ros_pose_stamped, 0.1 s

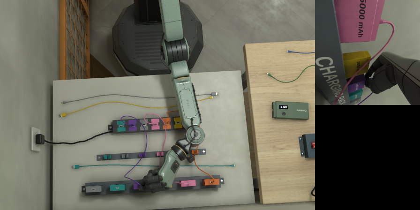R 897 -107 955, 27 -90 -34, 76 -2 65, 0, tips 14 53 145, 23 67 150, 8 54 76, -14 52 68. Base. Camera 865 -55 2269, -20 1 -98, 5 100 0
pose: {position: {x: 0.8974, y: -0.1066, z: 0.9553}, orientation: {x: 0.699, y: 0.428, z: -0.149, w: 0.554}}
gripper: {position: 0.0000}
thumb: {thumb_x: 0.0138, thumb_y: 0.0534, thumb_z: 0.1454}
index: {index_x: 0.0229, index_y: 0.0673, index_z: 0.1501}
middle: {middle_x: 0.0083, middle_y: 0.0536, middle_z: 0.0762}
ring: {ring_x: -0.0141, ring_y: 0.0518, ring_z: 0.0676}
base: {forward: 0.0000, left: 0.0000, turn_left: 0.000}

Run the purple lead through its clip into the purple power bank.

pose: {position: {x: 0.8973, y: -0.1076, z: 0.9491}, orientation: {x: 0.700, y: 0.430, z: -0.150, w: 0.550}}
gripper: {position: 0.0001}
thumb: {thumb_x: 0.0329, thumb_y: 0.0744, thumb_z: 0.1364}
index: {index_x: 0.0273, index_y: 0.0373, index_z: 0.1357}
middle: {middle_x: 0.0083, middle_y: 0.0536, middle_z: 0.0761}
ring: {ring_x: -0.0142, ring_y: 0.0519, ring_z: 0.0676}
base: {forward: 0.0002, left: 0.0000, turn_left: 0.000}
